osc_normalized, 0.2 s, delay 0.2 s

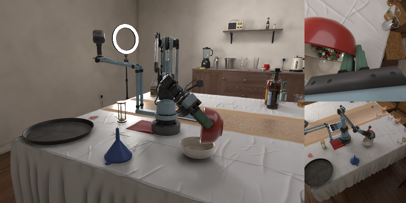R 250 281 160, -4 73 -68, 74 48 48, 10. Camera 1006 454 427, -86 -46 -23, -47 88 0

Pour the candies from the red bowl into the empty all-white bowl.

[0.013, -0.053, 0.001, 0.130, 0.036, 0.000, 1.00]
